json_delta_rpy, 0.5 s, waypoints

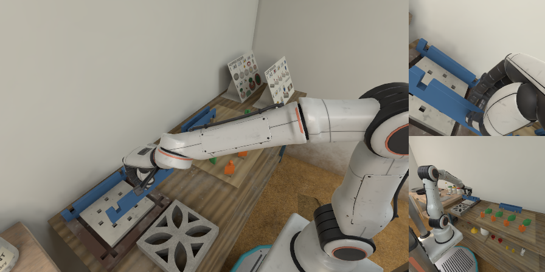R 613 263 176, 14 0 -99, 98 11 14, 8, tips 21 51 176, 32 81 178, 9 81 178, -15 60 80, -31 59 72. Base. Camera 165 440 736, 52 -58 -63, -74 -67 1

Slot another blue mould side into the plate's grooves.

{"arm": {"position": {"x": -23.0, "y": 77.4, "z": -61.7}, "rotation": {"roll": 0.7, "pitch": 0.7, "yaw": 0.3}, "grip": 0.00, "thumb": {"thumb_x": 4.9, "thumb_y": 36.9, "thumb_z": -16.7}, "index": {"index_x": -2.9, "index_y": -18.8, "index_z": -7.9}, "middle": {"middle_x": -1.5, "middle_y": -18.0, "middle_z": -9.0}, "ring": {"ring_x": -0.3, "ring_y": 0.4, "ring_z": -0.3}, "little": {"little_x": 0.9, "little_y": -0.3, "little_z": 0.7}}}
